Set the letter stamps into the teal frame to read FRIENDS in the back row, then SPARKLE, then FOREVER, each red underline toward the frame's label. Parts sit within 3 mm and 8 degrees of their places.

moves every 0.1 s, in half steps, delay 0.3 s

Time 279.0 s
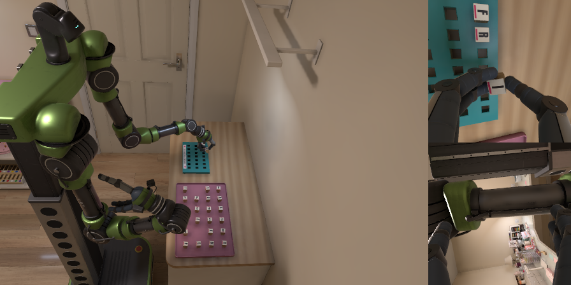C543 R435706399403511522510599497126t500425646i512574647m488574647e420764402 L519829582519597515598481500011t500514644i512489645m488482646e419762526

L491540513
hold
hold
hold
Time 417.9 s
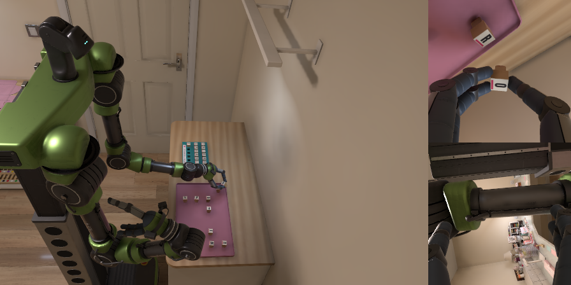C543 R448706378403511522510599497126t500425646i512574647m488574647e432764381 L541828518570571496548457577017t500517644i512483646m488483646e414764494

L438500632527528516500
L431500628525530521500
L427502622521530525500
L424502615518532529500
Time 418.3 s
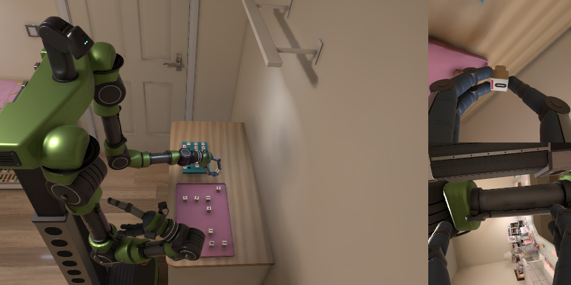C543 R448706378403511522510599497126t500425646i512574647m488574647e432764381 L533828539565576498561449561017t500517644i512483646m488483646e414764493

L426500608514534531500
L428500600508534536500
L429498594502534538500
L429498586498532538500
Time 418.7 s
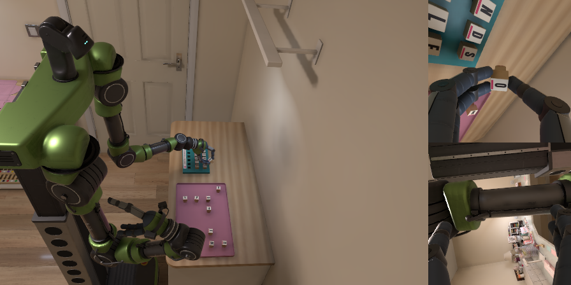C543 R448706378403511522510599497126t500425646i512574647m488574647e432764381 L522828560555583498576451542017t500517644i512483646m488483646e418764497

L429498582494530540500
L428498578488526541500
L428498578486524543500
L424510577482520543500
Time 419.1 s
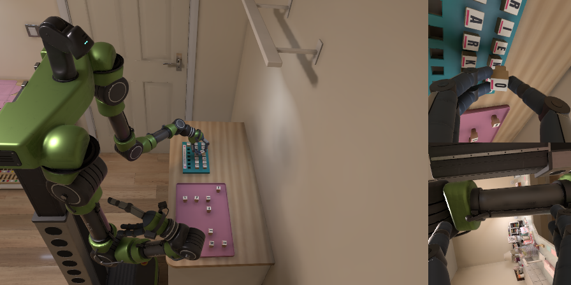C543 R448706378403511522510599497126t500425646i512574647m488574647e432764381 L511829575537593492591466525017t500517644i512483646m488483646e425763508

L426524572484516541500
L443538553488512531500
L464544530493506520500
L483534511
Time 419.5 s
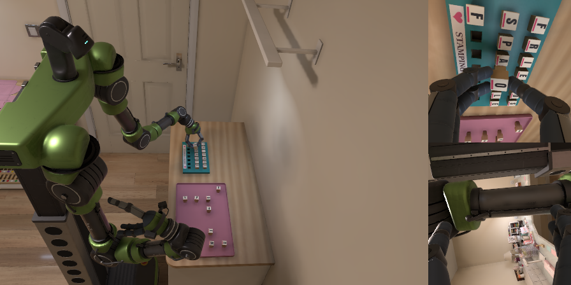C543 R448706378403511522510599497126t500425646i512574647m488574647e432764381 L499829588513597482599489513017t500517644i512483646m488483646e432758523

L492518502
hold
hold
hold
